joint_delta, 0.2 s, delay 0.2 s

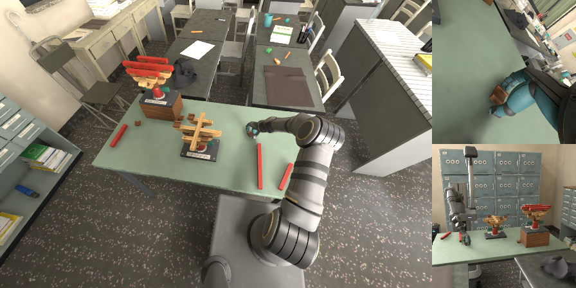R joints 16 61 21 85 38 10 -79, 596 65 19, 0 0 -100, 83 55 0, 49, tips 12 9 105, 18 70 105, 3 70 105. Torso joints 584. Base. Head 10 57. Camera 9 171 763, 54 9 -84, 17 -98 0

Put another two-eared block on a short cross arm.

R501500501501500499499479t502512500i500490500m500490500 B500500500
